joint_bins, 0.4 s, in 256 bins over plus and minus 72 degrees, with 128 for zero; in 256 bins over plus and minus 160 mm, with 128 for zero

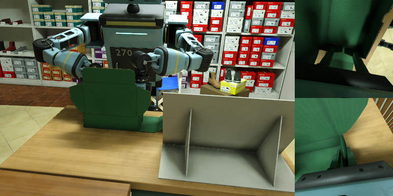R joints 98 32 -101 109 30 -74 92, 558 -119 40, 68 -1 -73, -1 -100 0, 19. L joints 96 23 -78 87 76 -95 -29, 529 103 74, 1 0 -100, -100 1 -1, 58. Torso joints 456. Base. Camera 1448 227 494, -92 -9 -37, -11 99 2

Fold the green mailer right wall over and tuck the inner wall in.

128 128 128 129 127 128 129 41 129 128 128 129 128 128 128 136 128 128 128 128
